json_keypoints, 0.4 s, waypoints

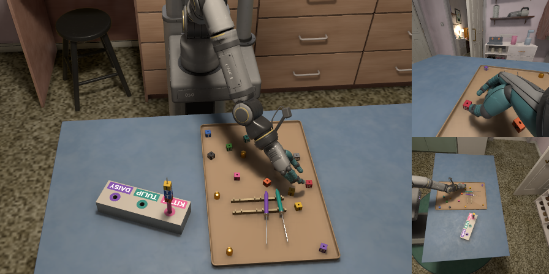R 569 225 886, 7 70 -71, 99 -11 0, 13, tips 12 21 104, 13 58 105, 5 36 62. Base. Camera 1356 -87 1852, -70 6 -71, 8 100 0
{"arm": {"points": [559.7, 140.5, 971.1, 552.1, 226.5, 886.0, 585.1, 222.9, 886.0], "thumb": [12.4, 21.4, 104.3], "index": [13.0, 58.0, 105.4], "middle": [5.5, 36.3, 62.1]}, "base": [0.0, 0.0, 0.000]}

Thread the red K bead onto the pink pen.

{"arm": {"points": [562.8, 163.2, 944.2, 554.8, 248.9, 859.0, 587.5, 245.6, 859.0], "thumb": [12.6, 21.2, 104.3], "index": [13.0, 57.9, 105.4], "middle": [5.4, 36.5, 61.9]}}
